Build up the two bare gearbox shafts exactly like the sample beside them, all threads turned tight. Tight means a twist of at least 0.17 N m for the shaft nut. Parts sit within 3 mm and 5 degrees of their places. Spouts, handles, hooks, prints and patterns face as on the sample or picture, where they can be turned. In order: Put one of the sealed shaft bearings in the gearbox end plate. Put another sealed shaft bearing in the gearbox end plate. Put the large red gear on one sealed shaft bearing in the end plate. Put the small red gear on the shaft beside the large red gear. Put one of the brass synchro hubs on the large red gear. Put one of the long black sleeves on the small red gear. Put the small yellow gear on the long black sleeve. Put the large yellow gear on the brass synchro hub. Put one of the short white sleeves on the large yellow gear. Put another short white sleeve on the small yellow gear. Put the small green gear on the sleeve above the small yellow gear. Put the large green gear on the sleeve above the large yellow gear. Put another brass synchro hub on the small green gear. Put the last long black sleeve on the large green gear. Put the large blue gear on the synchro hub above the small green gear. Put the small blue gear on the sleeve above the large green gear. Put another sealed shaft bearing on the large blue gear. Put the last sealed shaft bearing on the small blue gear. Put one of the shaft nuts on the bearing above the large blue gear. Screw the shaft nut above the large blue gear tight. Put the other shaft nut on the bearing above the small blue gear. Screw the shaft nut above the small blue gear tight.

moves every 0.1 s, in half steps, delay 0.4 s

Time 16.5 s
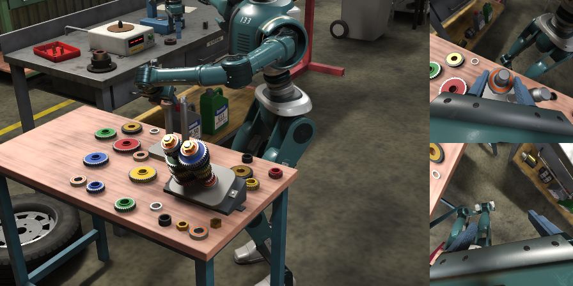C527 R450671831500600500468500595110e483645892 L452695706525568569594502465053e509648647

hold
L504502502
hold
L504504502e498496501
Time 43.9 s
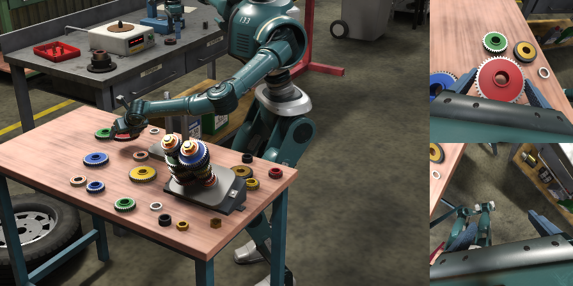C527 R450671831500600500468500595110e483644892 L409723715464570561586500550097e500670659

L505390506503470500500
L506392508503466500500
L506396508501464502500e511422491
L506406508501464502500e503430500
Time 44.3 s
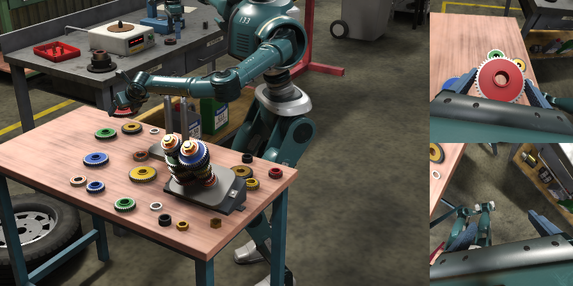C527 R450671831500600500468500595110e483644892 L410700716455570555577501563097e502657652

L506420508503462500500e501442504
L506440508503462500500e498448510
L508464507502462499500
L506478508500462500500
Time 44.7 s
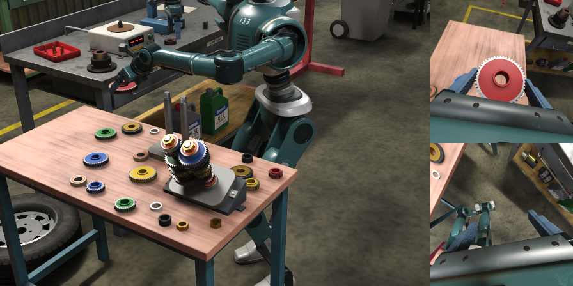C527 R450672831500600500468500595110e483645892 L411682717443570543561501579097e504645651

L506488508501464502500
L508496507503464500500
L508496507503462500500
L508496507500462500500
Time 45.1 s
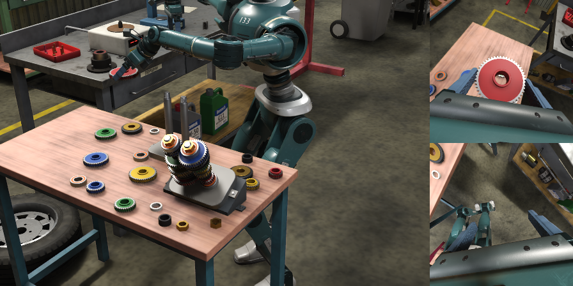C527 R450671831500600500468500595110e483645892 L412671719432570522532501595097e503632653

L508496507500462500500
L508496507500462500500
L508494507500464500500e472482538
L509494508498464501500e471482541
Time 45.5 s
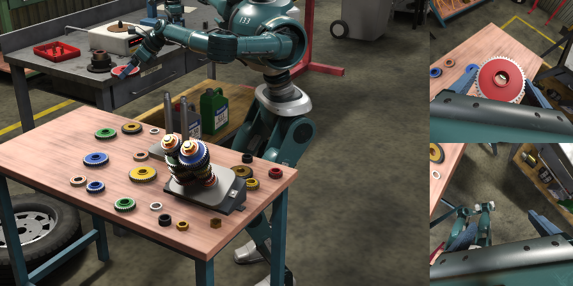C527 R450671831500600500468500595110e483644892 L413671720428570503504500600097e498630658

L508494507500462503500e471486544
L508496507501462502500e472490545
L508496507500462500500e474492547
L509496508500462500500e473494550
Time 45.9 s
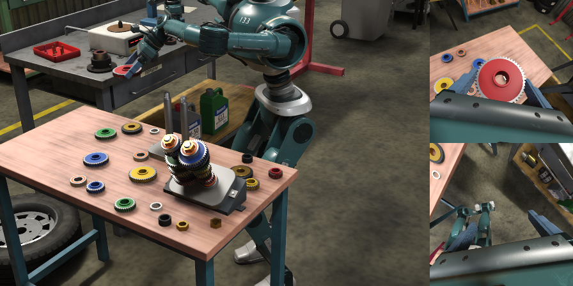C527 R450671831500600500468500595110e483644892 L415671722430570482476500597097e491627667

L509494508498464501500e475496549
L509494508498464501500e478496549
L511496507500464500500e479498548
L509494508498464501500e481500549
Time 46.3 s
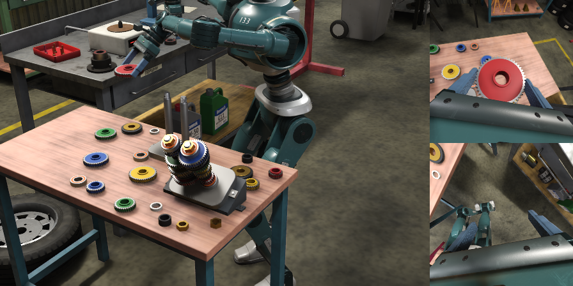C527 R450671831500600500468500595110e483645892 L416671723438570463449500586097e485626677

L509494508498464501500e485490551
L508496507500470500500e492480545
L505494503498478501500e499474537
L505494503498486501500e500478528
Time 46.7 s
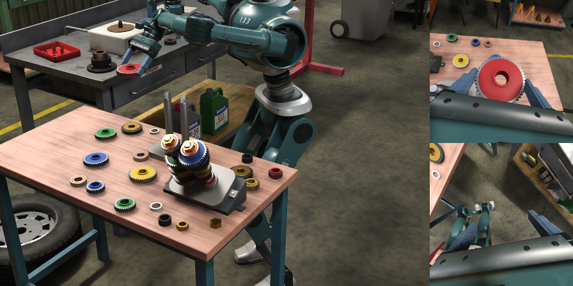C527 R450671831500600500468500595110e483644892 L418671725451570448427500568097e481625687

L504494505498492501500e501484520
L503494503498494501500e500494510
Le501496504
hold
